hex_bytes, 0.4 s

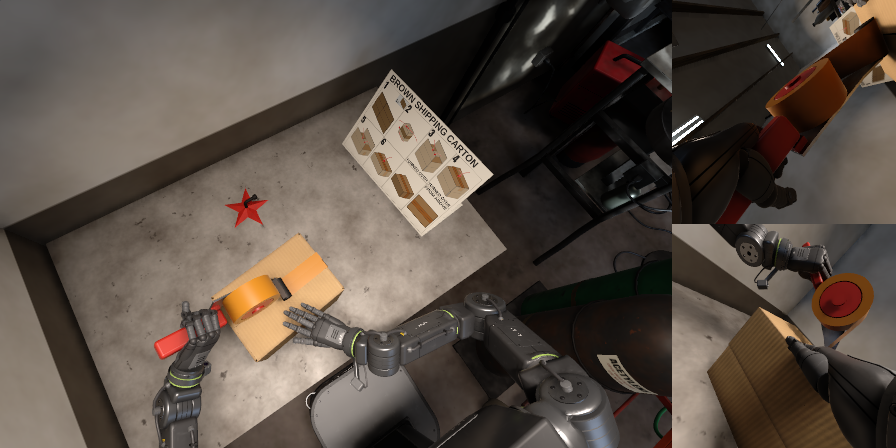R 24 909 46, -29 95 13, -87 -32 37, 26, tips 46 87 63, 22 122 80, -1 130 83, -15 123 81, -33 105 70. L -212 723 91, -31 -12 94, -80 57 -19, 0, tips 4 -19 105, 14 -32 74, 5 -27 70, -7 -21 67, -16 -24 66. Base. Camera 1821, 8 94 34, 100 -8 0

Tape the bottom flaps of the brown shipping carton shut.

6157157C9800800800D6D8008008007F97F38038298217DE7FA8177E880080080093B67E8C7800800800FFF800800800800800800800800800800800800800800800800802803
